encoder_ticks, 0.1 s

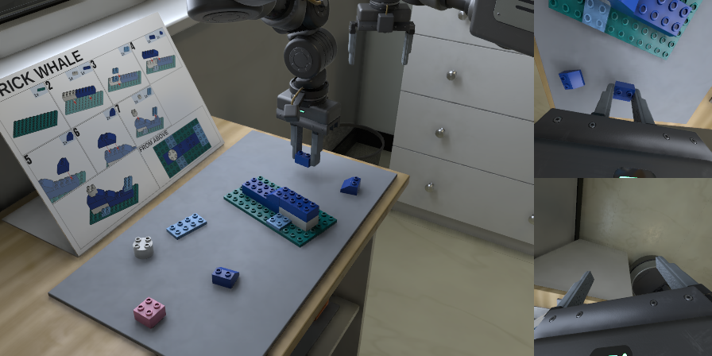R joints 35 -4 -3 67 -6 -102 46, 619 -204 125, 0 0 -100, -59 -81 0, 110. L joints 66 14 -103 81 -67 -20 83, 473 118 54, 0 0 -100, 95 31 0, 31. Torso joints 866. Base. Camera -245 713 637, 68 -47 -56, -57 -82 0
2447,2007,2017,2807,1977,887,2575,110,2795,2212,875,2967,1289,1818,2995,31,866,0,0,2048

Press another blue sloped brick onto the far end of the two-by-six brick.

2447,2007,2016,2807,1977,886,2576,110,2835,2244,842,3022,1299,1843,2789,0,866,0,0,2048
